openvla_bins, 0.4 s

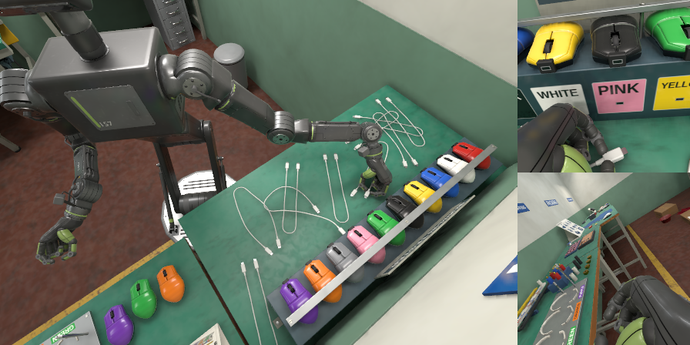R -589 269 743, 26 95 -15, -96 25 -8, 10, tips 17 29 106, 18 65 108, 7 43 74, -10 40 66, -21 40 59. L 395 75 907, -24 77 59, -80 -50 32, 2, tips 19 -32 108, 19 -55 110, 6 -44 64, -10 -40 58, -22 -40 53. Base. Camera 855, -5 -48 -87

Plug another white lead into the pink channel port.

127 128 128 128 128 128 26 128 128 128 128 128 128 128 128 128 128 128 128 128 128 128 118 114 108 121 89 56 0 127 131 131 127 125 131 128 127 127 128 126 127 128 128 127 128 128 128
